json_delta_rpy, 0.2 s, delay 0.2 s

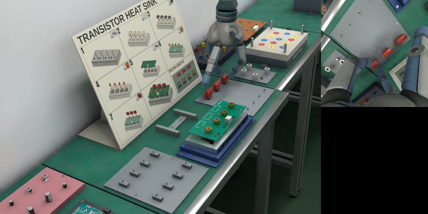R 543 6 48, -1 5 -100, 100 10 0, 20, tips 0 -19 157, 124 0 138, 0 19 157, -124 0 138. Camera -91 1048 659, 56 -65 -51, -78 -62 -6

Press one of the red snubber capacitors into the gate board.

{"arm": {"position": {"x": 0.2, "y": 0.2, "z": -2.1}}}
